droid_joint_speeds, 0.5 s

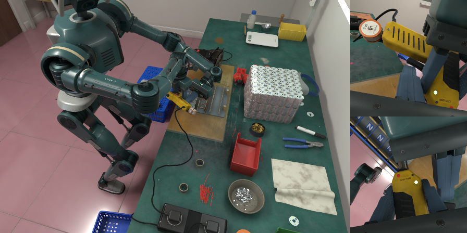R joints 89 15 -97 98 86 -81 28, 417 8 106, 4 3 -100, 83 -56 2, 46. L joints 61 15 -71 53 137 -87 -98, 458 -31 111, -54 -80 -26, -83 56 0, 0. Torso joints 339. Base. Camera 550 -822 868, -12 67 -73, 98 19 1

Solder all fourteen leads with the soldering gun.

[0.00, 0.00, 0.00, 0.00, 0.00, 0.00, 0.00, 0.67, 0.00, -0.01, 0.01, -0.07, -0.01, -0.05, -0.04, 0.96, 0.000, 0.000, 0.000, 0.000]
